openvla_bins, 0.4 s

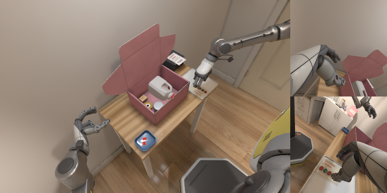R 340 -81 988, 9 58 81, -75 57 -33, 57, tips 13 14 134, 26 88 136, 7 88 135, -11 44 71. L -187 80 676, 60 -44 67, 79 45 -41, 65, tips 12 -10 134, 26 -91 136, 7 -91 135, -11 -43 71. Base. Camera 860, -9 -58 -81

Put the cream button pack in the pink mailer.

132 142 150 127 130 129 217 126 118 128 128 138 128 128 138 128 128 128 128 128 128 128 128 128 128 159 128 128 128 128 128 128 128 128 128 128 128 128 128 128 128
